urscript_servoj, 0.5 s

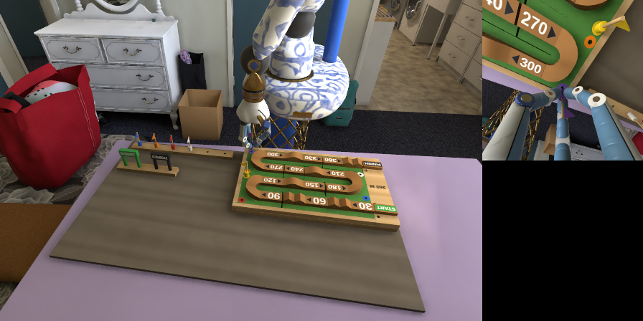R joints -17 37 -44 142 72 26 6, 316 -114 72, 0 0 -100, -12 -99 0, 7, tips 0 -11 146, 10 5 147, -10 6 147. Torso joints 576. Base. Camera 1018 -97 594, -76 -5 -65, -7 100 0
servoj([-0.2901, 0.6510, -0.7667, 2.4868, 1.2552, 0.4571, 0.1025])
rq_move(242)
set_thumb([0.000, -0.011, 0.146])
set_index([0.010, 0.005, 0.147])
set_middle([-0.010, 0.006, 0.147])
set_torso([0.576])
set_base([0.000, 0.000, 0.0000])

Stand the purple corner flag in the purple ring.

servoj([-0.2852, 0.6629, -0.7530, 2.4855, 1.2802, 0.4454, 0.1026])
rq_move(255)
set_thumb([0.000, -0.004, 0.143])
set_index([-0.001, 0.000, 0.141])
set_middle([0.000, 0.000, 0.141])
set_base([0.000, 0.000, 0.0001])
